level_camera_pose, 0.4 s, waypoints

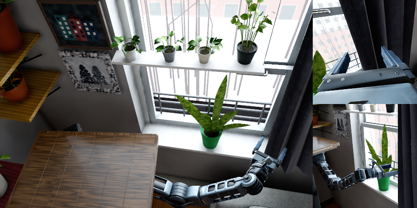R 427 1101 609, 61 -1 80, 80 0 -61, 94. Camera 2310, -8 77 63, 99 10 0
R607775402561499580580500439094

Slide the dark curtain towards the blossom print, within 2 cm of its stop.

done
